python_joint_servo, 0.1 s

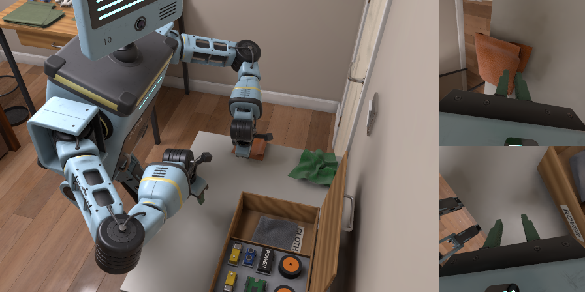R joints 109 49 -103 141 69 -68 25, 321 -130 116, 8 24 -97, 94 -34 0, 40. L joints 99 30 -106 108 67 -100 84, 411 204 28, 1 46 -89, 1 -89 -46, 14. Torso joints 437. Base. Camera 642 -878 1096, -22 69 -69, 96 29 -2
right.servo_j([1.900, 0.859, -1.796, 2.467, 1.212, -1.195, 0.430])
right.gripper.move(0.040)
left.servo_j([1.734, 0.523, -1.842, 1.893, 1.172, -1.753, 1.463])
left.gripper.move(0.014)
torso.move(0.437)
base.move(0.000, 0.000, 0.000)

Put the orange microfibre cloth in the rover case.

right.servo_j([1.900, 0.858, -1.797, 2.467, 1.212, -1.195, 0.431])
left.servo_j([1.738, 0.528, -1.809, 1.907, 1.194, -1.740, 1.459])
